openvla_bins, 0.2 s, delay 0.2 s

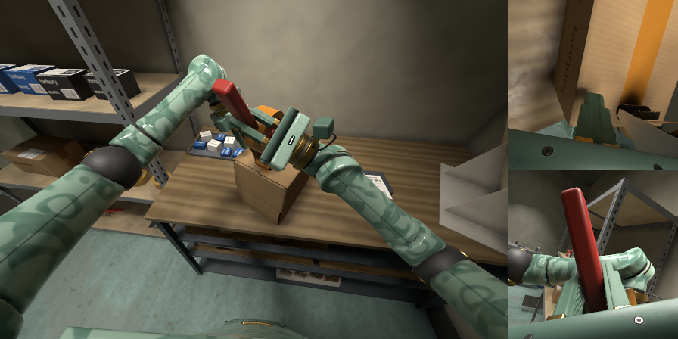R -27 -103 325, -87 -50 0, 49 -86 10, 22. L -30 -80 539, 39 69 61, 76 13 -64, 0. Base. Head 3 45. Camera 577, 0 -71 -71

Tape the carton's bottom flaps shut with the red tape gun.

128 128 128 128 128 128 0 128 128 128 128 128 128 0 128 128 128 128 128
